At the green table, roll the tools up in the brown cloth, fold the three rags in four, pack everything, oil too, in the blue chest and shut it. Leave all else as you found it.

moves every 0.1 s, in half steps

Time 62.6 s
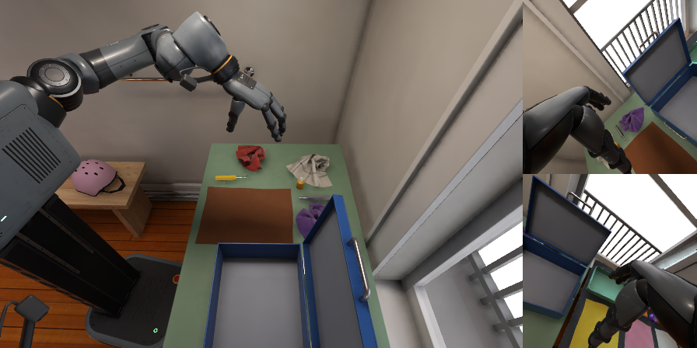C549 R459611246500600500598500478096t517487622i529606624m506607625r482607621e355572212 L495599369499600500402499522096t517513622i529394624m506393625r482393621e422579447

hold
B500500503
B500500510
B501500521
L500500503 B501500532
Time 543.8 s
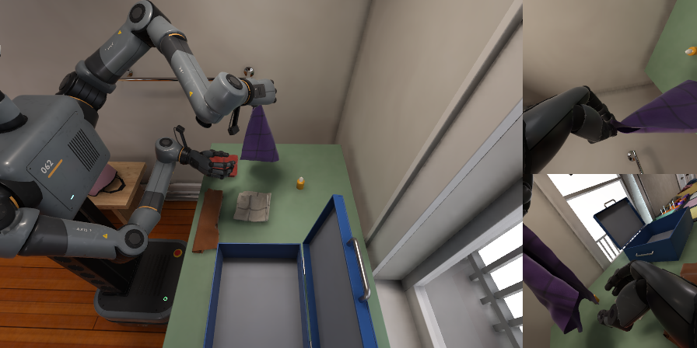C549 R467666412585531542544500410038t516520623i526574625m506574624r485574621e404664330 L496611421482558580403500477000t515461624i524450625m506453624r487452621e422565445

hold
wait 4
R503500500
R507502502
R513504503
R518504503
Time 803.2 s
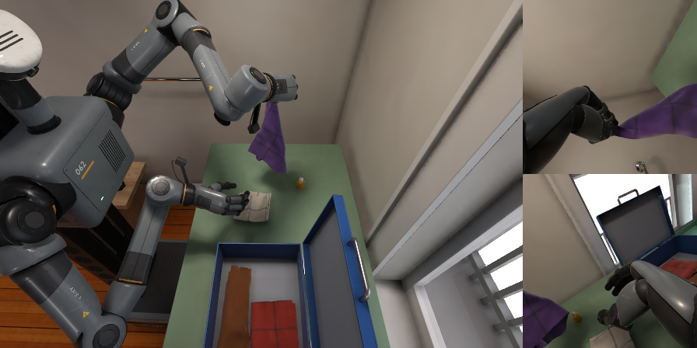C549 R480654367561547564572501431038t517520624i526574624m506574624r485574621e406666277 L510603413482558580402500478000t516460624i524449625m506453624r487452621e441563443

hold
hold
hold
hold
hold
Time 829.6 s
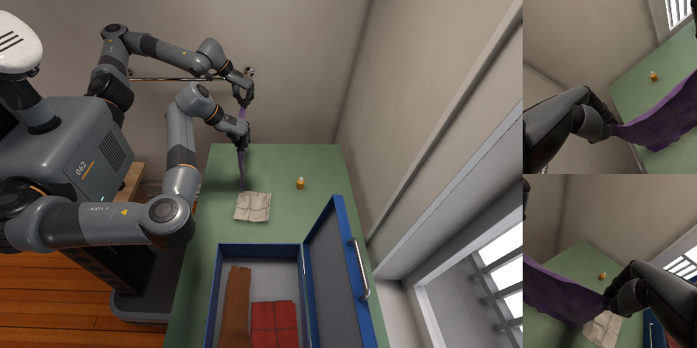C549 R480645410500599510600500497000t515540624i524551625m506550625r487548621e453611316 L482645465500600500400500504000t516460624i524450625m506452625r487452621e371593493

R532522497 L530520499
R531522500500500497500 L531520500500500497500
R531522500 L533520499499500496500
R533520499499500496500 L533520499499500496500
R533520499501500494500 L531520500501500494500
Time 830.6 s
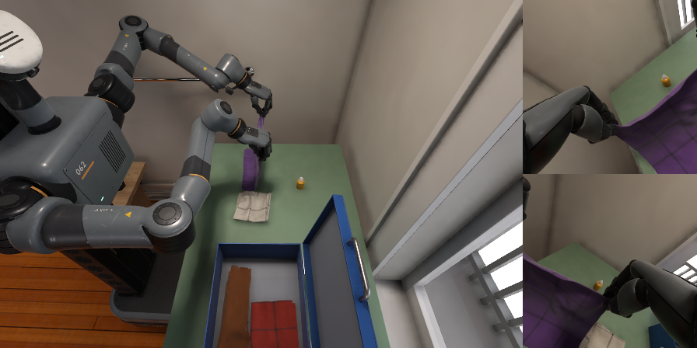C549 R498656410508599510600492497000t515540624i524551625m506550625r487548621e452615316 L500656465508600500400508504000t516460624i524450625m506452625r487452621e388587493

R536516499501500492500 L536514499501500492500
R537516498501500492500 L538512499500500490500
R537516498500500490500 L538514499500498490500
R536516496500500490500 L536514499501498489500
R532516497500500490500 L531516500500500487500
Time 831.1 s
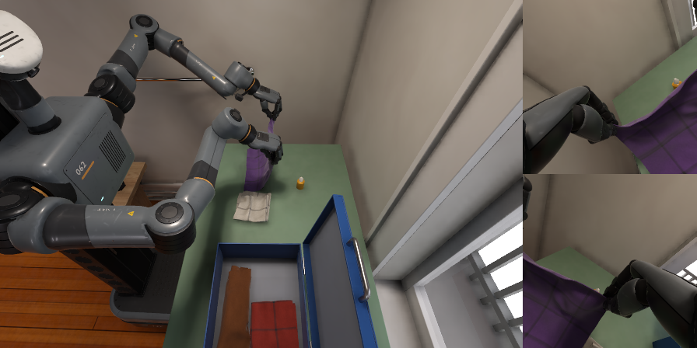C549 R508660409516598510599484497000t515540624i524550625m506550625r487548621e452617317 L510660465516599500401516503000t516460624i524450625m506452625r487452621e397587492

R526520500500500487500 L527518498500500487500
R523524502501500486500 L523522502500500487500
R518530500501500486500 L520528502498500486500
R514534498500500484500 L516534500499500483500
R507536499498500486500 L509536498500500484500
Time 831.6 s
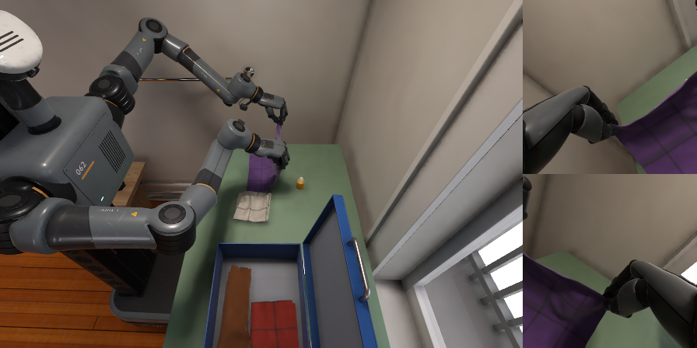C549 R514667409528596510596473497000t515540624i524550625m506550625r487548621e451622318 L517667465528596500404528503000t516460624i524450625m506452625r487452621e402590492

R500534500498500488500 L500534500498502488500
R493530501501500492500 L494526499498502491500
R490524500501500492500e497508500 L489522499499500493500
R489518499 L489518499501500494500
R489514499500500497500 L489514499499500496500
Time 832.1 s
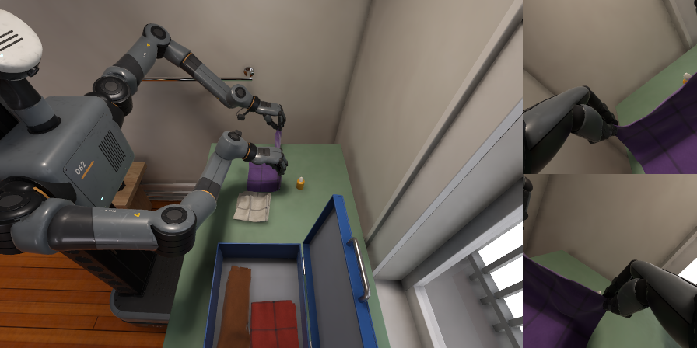C549 R513675409535593509594465497000t515540624i524550625m506550625r487548621e450625318 L515675465535594499406535503000t516460624i524450625m506452625r487452621e403595493

R492510499 L490510500
R494506499 L494506499
R496504498
hold
hold
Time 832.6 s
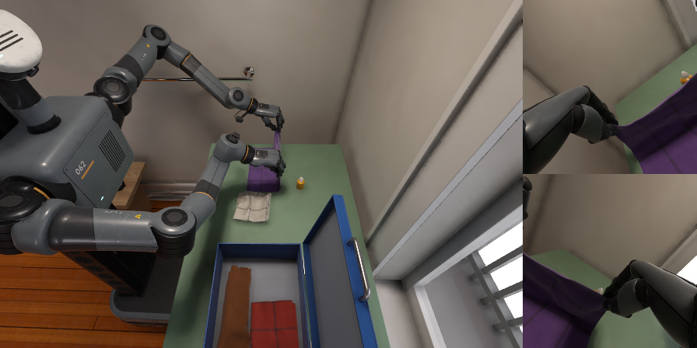C549 R512677409536593509593464497000t515540624i524550625m506550625r487548621e450626318 L514676464536593499407536503000t516460624i524450625m506452625r487452621e402596493

hold
R500498500
R500500500499500498500 L497502500
R496502498 L494504499
R489508499 L492508499500500497500
R484514500500500497500 L484514500
R479518499501500494500 L479520499500500497500
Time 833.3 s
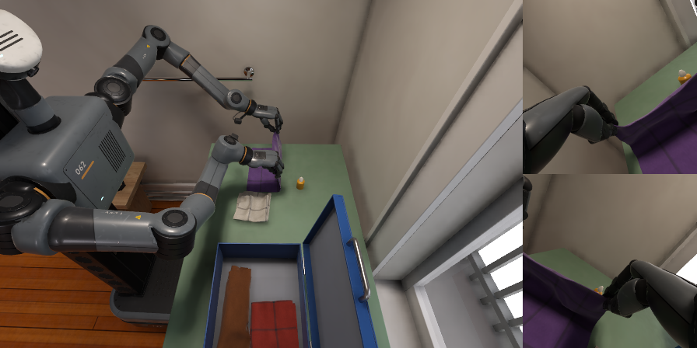C549 R510678409537592509593463497000t515540624i524550625m506550625r487548621e450627318 L512678464537593499407537503000t516460624i524450625m506452625r487452621e401596494

R473522499 L475522498499500496500
R472526500500500497500 L472526500
R472526500 L472528500
R473524499499500498500e497508503 L473526499
R473524499 L472526497
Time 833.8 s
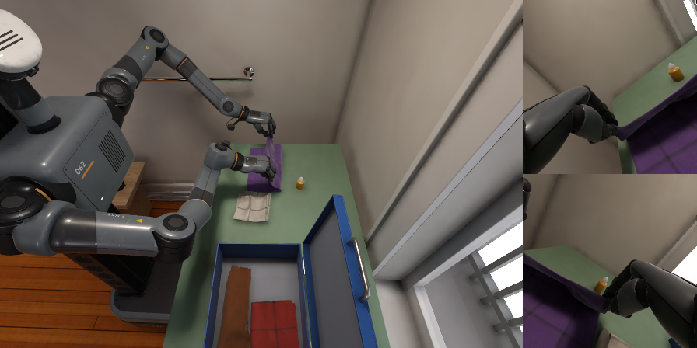C549 R503685409539591509592461497000t515540624i524550625m506550625r487548621e449631317 L505685464539592499408539503000t516460624i524450625m506452625r487452621e399597494

R473524499 L472526497
R470526499 L473526499
R472524500 L473526499
R473524499 L472528500
R473524499 L472526500502502499500
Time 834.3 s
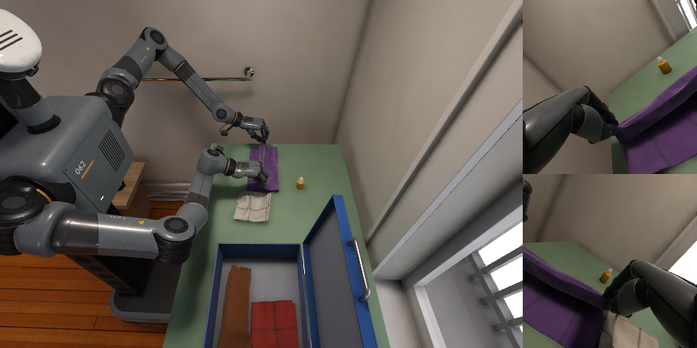C549 R496691409540591509592460497000t515540624i524550625m506550625r487548621e447635317 L497692464539592499408539503000t516460624i524450625m506452625r487452621e397598495

R472526500 L472526500
R473522502e497510505 L474524500500500500500
R476520499e498506504 L477524501
R482516500 L482518500
R487512500 L487512500
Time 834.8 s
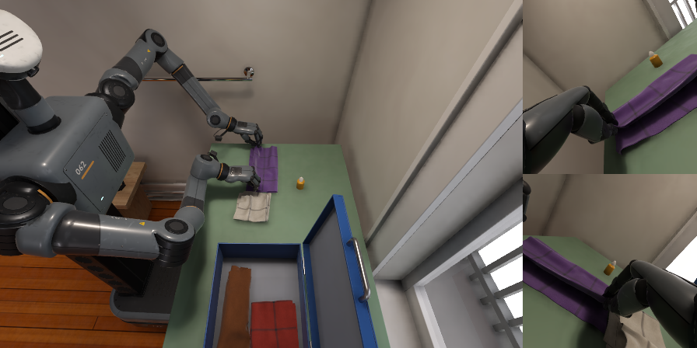C549 R489697409540591509592461497000t515540624i524550625m506550625r487548621e446638318 L491698464539592499408539503000t516460624i524450625m506452625r487452621e397600495

R492508499 L492508499
hold
hold
hold
R497498500t504516494i499490496m500495497r500501500 L496498501t502485494i499510496m500504497r500499500
R494498499t503506497i500499499m500503499r499507500 L493498501t502495497i500501499m500495499r499493500
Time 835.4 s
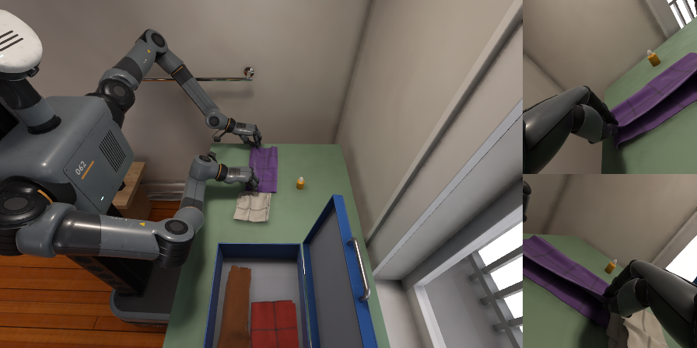C549 R488698409539591509592461497000t515540624i524550625m506550625r487548621e445639318 L490699464539592499408539503000t516460624i524450625m506452625r487452621e396600495

R492500499t502493500i501511501m500512500r498517502 L492500499t501507499i501487501m500488499r498483502
R492500499t502488500i501515501m500513500r499513500 L492500499t501513500i502484501m500482501r499487500
R491500502t502487500i502517500m500513500r499508499 L490500500t501514501i502484500m500485501r499492499
R491500502t500492500i501508499m500507500r500505499 L490500500t500508501i501493499m500492501r500495499
R491500502t500497500i500502499m500503500 L491500502t500502500i500499499m500498500
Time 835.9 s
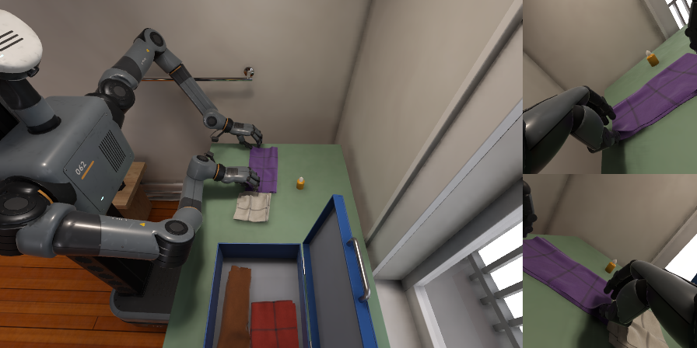C549 R486698409539591509592461497023t517527623i525567625m506566625r486564621e445640318 L487699464539592499408539503023t517473624i525433625m506433625r486436621e395599495

R490500500 L491500502
R492500499t500501500 L492500499m500501500
R492500499 L492500499498500501500
R486500499501502502500 L492500499
R479498499 L489500499
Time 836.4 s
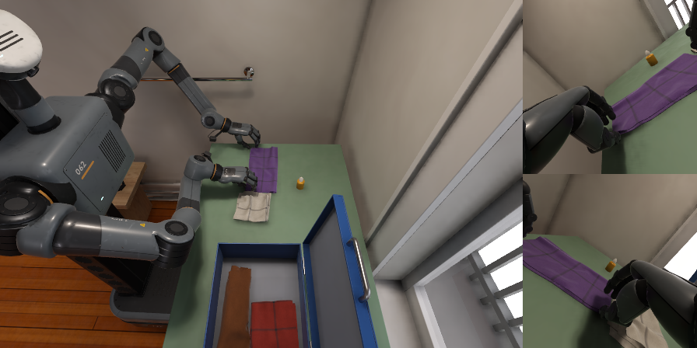C549 R483698409539592509592461497022t517528624i525566625m506567625r486566621e445641318 L485699465539592498408539503022t517473623i525434625m506434625r486434621e394598495

R474496500500500500500 L484498500
R473494502e500498503 L480498501
R474486503498498501500e504492502 L477498501
R478476502498496504500 L477498501
R483466501498492507500 L480494501
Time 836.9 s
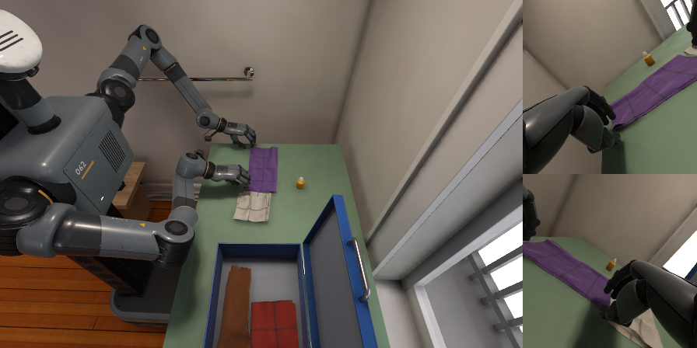C549 R476695409538592509593462498022t517528624i525566625m506567625r486566621e445640318 L480699465539592498408539503022t517473623i525434625m506434625r486434621e392596495

R489460499498490507500 L484488500501502502500
R494462499498490507500 L484482500502504506500
R500470500498490507500 L487476503502504506500
R501474502498488507500e511472485 L491472502501504507500
R503476500498488507500e510474487 L494474502502506509500
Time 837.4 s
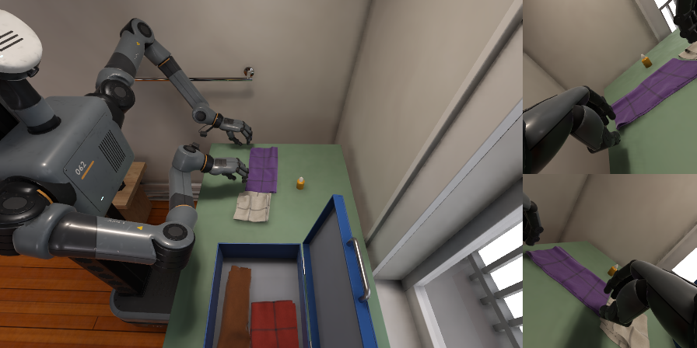C549 R474686410531595511594468508022t517528624i525566625m506567625r486566621e447635314 L476694465535594499407535506022t517473623i525434625m506434625r486434621e387590494

R503474503498488507500 L497474503502506509500
R504474502497488505500 L500474503504504507500
R503476503497486505500 L503474503504504507500
R504476502498486504500 L501476502501504507500
R503478503498486504500 L503474503501504507500
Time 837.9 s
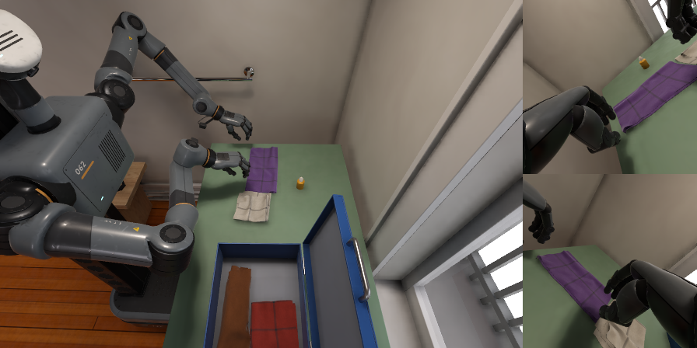C549 R475680410525596511594473520022t517528624i525566625m506567625r486566621e449630310 L476687466528596499405528511022t517473623i525434625m506434625r486434621e383584492

R505478503497486505500 L501474504502504509500
R507480505497484505500 L501474504502504509500
R507482505498484504500 L500476503504504507500e482496497
R508484504498484504500e505476488 L501474504504504507500
R509486505498484504500 L503474503501504507500
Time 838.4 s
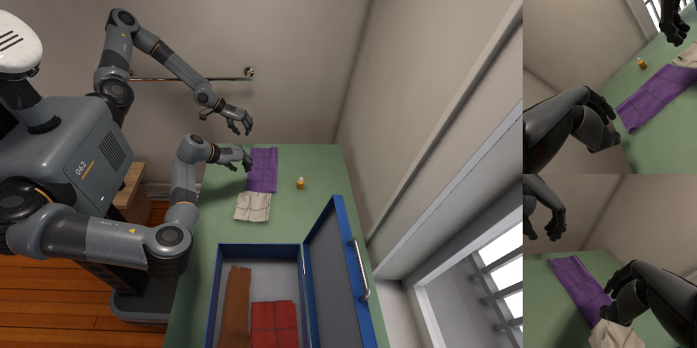C549 R477675412519597512591478534022t517528624i525566625m506567625r486566621e450624307 L476680467521598501403521515022t517473623i525434625m506434625r486434621e378582491

R511488504498482504500 L502476506502504509500
R512488505498482504500 L501474504502504509500
R514490504497484503500 L503476503502504509500
R513494503498486501500 L503476503502504506500
R510496502498488501500 L501482502502502506500
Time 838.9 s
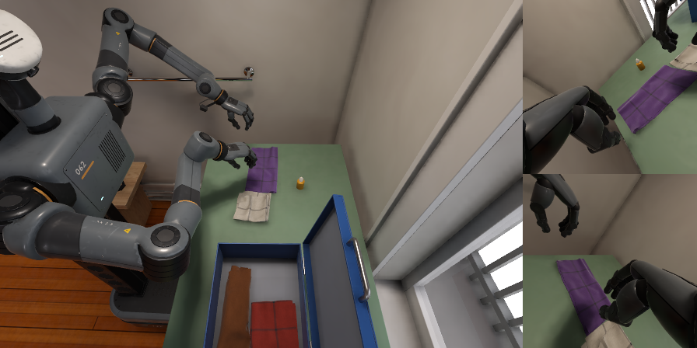C549 R480672413514598512586482548022t517528624i525566625m506567625r486566621e451620304 L476674469514599502403513519022t517473623i525434625m506434625r486434621e375581490

R508498504498490501500 L502486499501502504500
R507498502500494500500 L501492502
R506500501500496500500 L501494502501502502500
hold
hold
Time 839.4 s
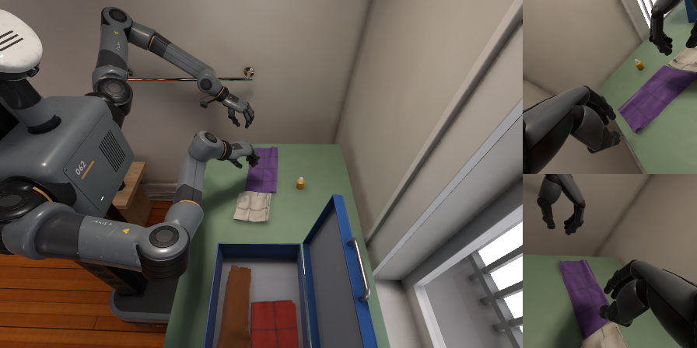C549 R481672413513598512583483553022t517528624i525566625m506567625r486566621e451619304 L476672469511599503403510521022t517473623i525434625m506434625r486434621e375580490

hold
R501500502500498500500t500494500i501505500m500505500r499506500
R501500504500494500500t500488500i501511500m500511500r499511500
R504498507498492501500t500484500i501515500m500515500r499512500
R508500509497488503500r499511500
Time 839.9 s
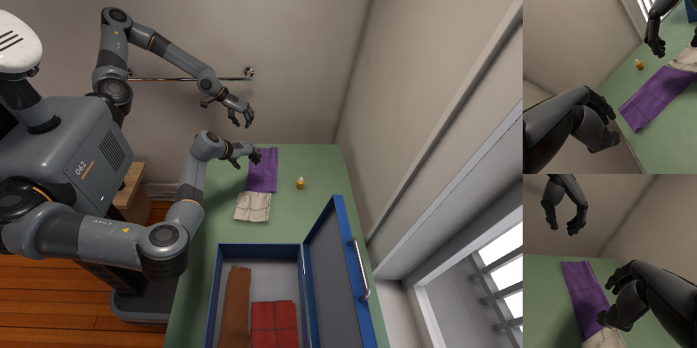C549 R482672414512599512580484557048t517515624i526579625m506579625r485578621e451619304 L476672469511599503403510521022t517473623i525434625m506434625r486434621e375580490

R512502514497484503500t500494500
R513504518497480503500e503484510
R514504520497478503500e504480515
R515506521497476503500
R515508521496476501500
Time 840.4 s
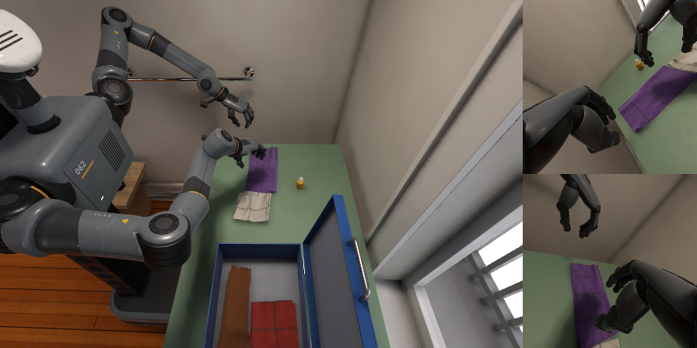C549 R485673420507599510568488573055t517511624i527582625m506583625r484583621e452615308 L476672469511599503403510521022t517473623i525434625m506434625r486434621e375580490

R514510523496476501500 L500498500
R512512521496476501500
R512512521496476501500
R514512520497476503500
R515512521497474503500
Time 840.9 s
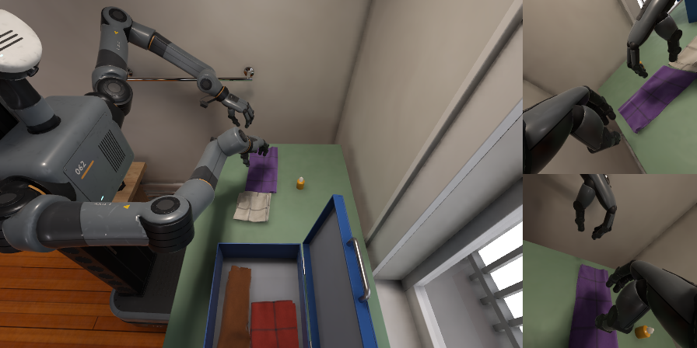C549 R489677425503600507550492586055t517511624i527582625m506583625r484583621e453611315 L476672469511599503403510521022t517473623i525434625m506434625r486434621e375580490

R514514523498474501500
R514516523497474500500
R516518523497472500500
R516520526497470500500
R516524526497468500500
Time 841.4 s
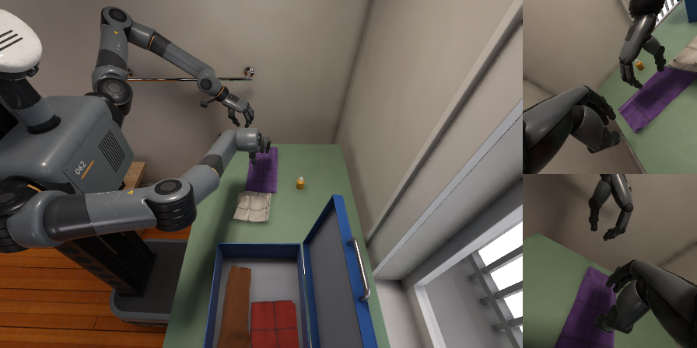C549 R493682432501600505525495597055t517511624i527582625m506583625r484583621e452611326 L476672469511599503403510521022t517473623i525434625m506434625r486434621e375580490

R513528525497470500500
R512530521500474500500
R510534515500480500500
R505538509499488498500
R501540507499494498500
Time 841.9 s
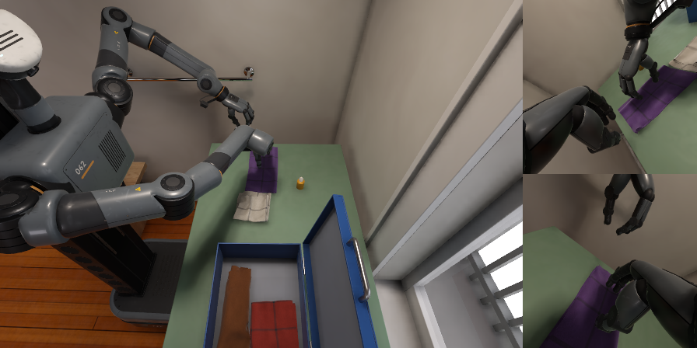C549 R495691436500600504507496600055t517511624i527582625m506583625r484583621e447622339 L476672469511599503403510521022t517473623i525434625m506434625r486434621e375580490

R501538504
R500536500
R500528500
R500518500
hold
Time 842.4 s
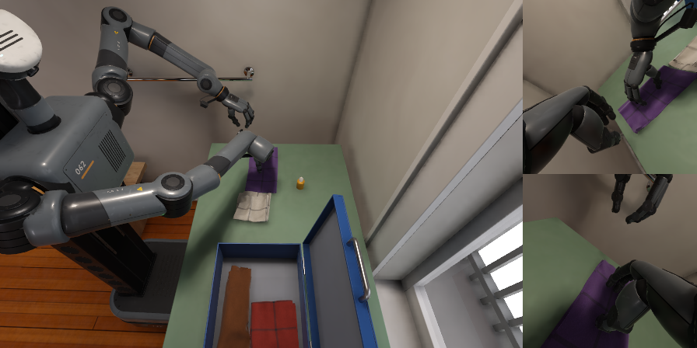C549 R496698437500600504506496600055t517511624i527582625m506583625r484583621e444627344 L476672469511599503403510521022t517473623i525434625m506434625r486434621e375580490

R500502500
hold
hold
R498498501
hold
R500500500
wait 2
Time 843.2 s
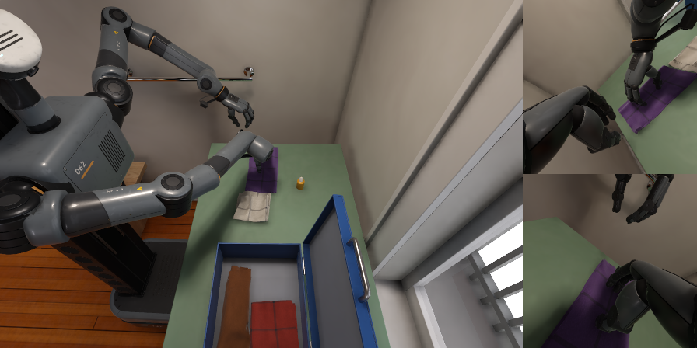C549 R495699437500600504506496600055t517511624i527582625m506583625r484583621e443627344 L476672469511599503403510521022t517473623i525434625m506434625r486434621e375580490

R500506500
R500514500
R500516500
R500516500
R499514498
